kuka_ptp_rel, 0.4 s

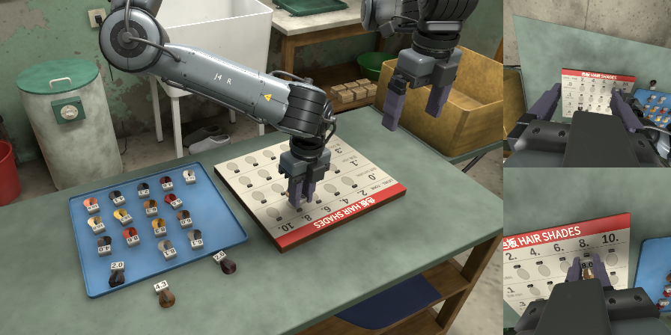R joints 23 25 -67 88 -66 -56 123, 295 -95 865, 0 -1 -100, 7 -100 1, 23. L joints 4 0 -30 111 5 -115 26, 388 63 1082, 0 0 -100, 0 -100 0, 94. Torso joints 658. Base. Camera 821 -481 1461, -70 35 -62, 45 89 1

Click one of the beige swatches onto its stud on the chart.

R: PTP_REL {A1 -0.02, A2 -0.47, A3 -0.70, A4 -1.63, A5 2.31, A6 0.39, A7 -1.77}
R: GRIP(0.1)
